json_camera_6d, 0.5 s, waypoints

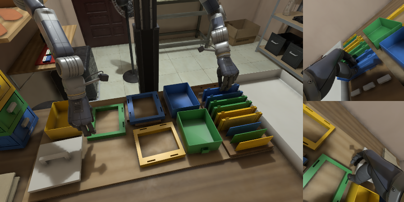R -234 96 650, -2 56 83, 18 82 -55, 34, tips 15 22 125, 24 71 125, 6 71 126, -10 40 66, -21 39 59. L 335 -64 791, 6 82 57, -19 -55 81, 3, tips 15 -39 124, 23 -56 125, 6 -57 125, -10 -40 62, -21 -40 56. Base. Camera 627, -2 -71 -70
{"right": {"position": [-0.234, 0.096, 0.650], "rotation": [0.984, -0.140, 0.112, 0.179, 0.818, -0.546], "gripper": 0.034, "thumb": [0.015, 0.022, 0.125], "index": [0.024, 0.071, 0.125], "middle": [0.006, 0.071, 0.126], "ring": [-0.010, 0.040, 0.066], "little": [-0.021, 0.039, 0.059]}, "left": {"position": [0.335, -0.064, 0.791], "rotation": [-0.981, 0.154, -0.122, -0.188, -0.552, 0.812], "gripper": 0.003, "thumb": [0.015, -0.039, 0.124], "index": [0.023, -0.056, 0.125], "middle": [0.006, -0.057, 0.125], "ring": [-0.010, -0.040, 0.062], "little": [-0.021, -0.040, 0.056]}, "base": [0.000, 0.000, 0.000]}

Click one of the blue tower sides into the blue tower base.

{"right": {"position": [-0.233, 0.096, 0.650], "rotation": [0.984, -0.140, 0.112, 0.179, 0.818, -0.546], "gripper": 0.034, "thumb": [0.015, 0.022, 0.125], "index": [0.024, 0.072, 0.126], "middle": [0.006, 0.072, 0.126], "ring": [-0.010, 0.040, 0.066], "little": [-0.021, 0.039, 0.059]}, "left": {"position": [0.295, -0.117, 0.753], "rotation": [-1.000, 0.021, 0.014, -0.001, -0.570, 0.822], "gripper": 0.000, "thumb": [0.017, -0.057, 0.116], "index": [0.022, -0.047, 0.122], "middle": [0.006, -0.047, 0.121], "ring": [-0.010, -0.041, 0.057], "little": [-0.021, -0.041, 0.053]}, "base": [0.000, 0.000, 0.000]}
